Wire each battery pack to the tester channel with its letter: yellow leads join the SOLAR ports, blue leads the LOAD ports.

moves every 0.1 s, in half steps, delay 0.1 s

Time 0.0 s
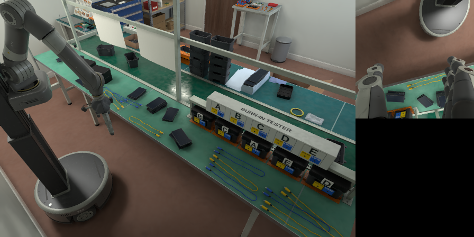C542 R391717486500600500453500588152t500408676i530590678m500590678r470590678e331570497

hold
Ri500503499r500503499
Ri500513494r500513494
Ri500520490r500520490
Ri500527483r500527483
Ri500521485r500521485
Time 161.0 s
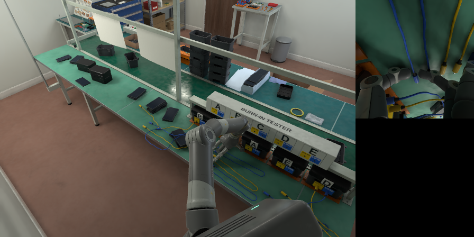C542 R564779478477596513421490440016t500479657i530623658m500519660r470624657e518669405

hold
Rt500500501
Rt500504501m500496501
Rm500495500
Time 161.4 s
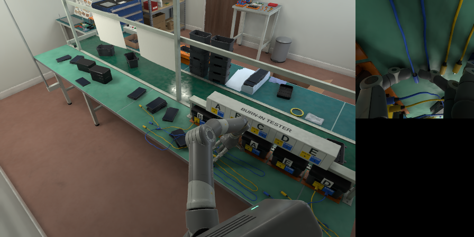C542 R564779478477596513421490440016t500479657i530623658m500518660r470624657e518669405

Rt500505500m500495500
Rt500504500m500495500
Rt500504500m500495500
Rm500495500
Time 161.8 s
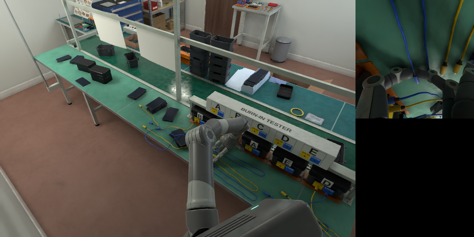C542 R564779478478596514421490440006t500483658i530623658m500513660r470624657e518669405

Rt500504500m500496500
Rt500504500m500498500
Rt500499500
Rt500502499i500500499m500494497r500498502
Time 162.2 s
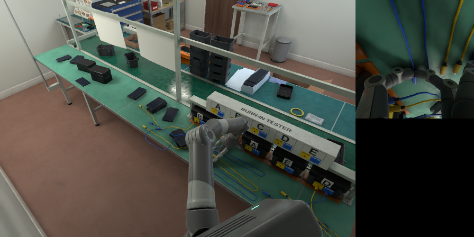C542 R564779478477596513421490440000t500486658i530623658m500509661r470624657e518669405

Rt500503498i500497503m500493496r500496504
Ri500496503r500494505
Ri500497502m500493496r500492506
R501496496t500504498i500496503r500492506
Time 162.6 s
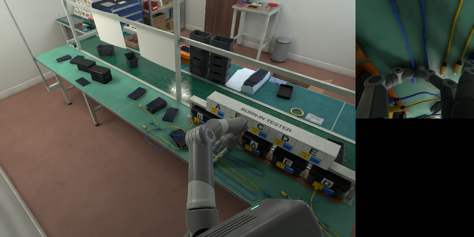C542 R564779478477596513421490440000t500486658i530620662m500508660r470621660e518669405

R508492492i500492506m500492496r500492505
R521490483t500505497i500492506m500491495r500493505
R529490477i500492505r500492505e504494499
R526478480503500497500t500503499i500492505m500494497r500493505
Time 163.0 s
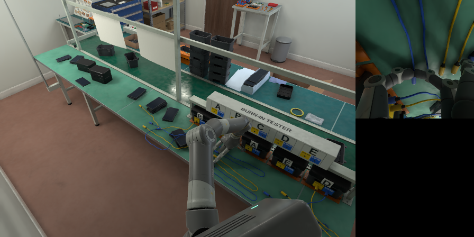C542 R566778476477596513421489440000t500486658i530613666m500508660r470611667e518668404

R516462488503500495500i500492505r500492505
R506448493504500493500i500492505r500492504
R501446496504500493500t500504498i500494503r500494503
R498462499
